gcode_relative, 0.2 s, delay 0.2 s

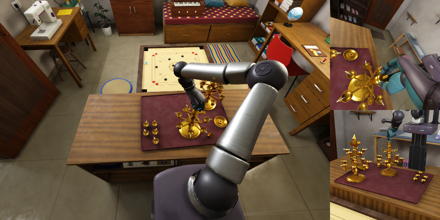R 487 -77 1061, 0 0 -100, -71 -70 0, 19, tips 14 29 124, 24 63 125, 6 63 125, -10 43 56, -22 41 51. Base. Head -6 54. Camera 16 146 1717, 58 -6 -81, -10 -100 0

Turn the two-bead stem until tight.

G91 G1 X-0.2 Y0.3 Z-0.2 A0.1 B0.0 C-21.5 S4.2
